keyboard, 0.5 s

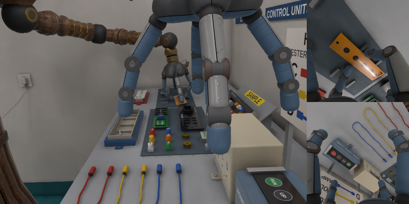R 63 98 321, 0 100 0, 8 0 100, 195, tips 0 -110 179, 109 0 179, 0 109 179, -109 0 179. L 109 329 1225, 13 99 -1, 99 -13 1, 51, tips 0 36 179, 146 0 158, 0 -35 178, -146 0 157. Base. Camera 351, -2 28 96, 100 7 0

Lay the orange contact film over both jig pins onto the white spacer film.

L> r2 x21 thumb 0 -12 0 index -1 0 1 middle 0 11 -1 ring 2 0 2
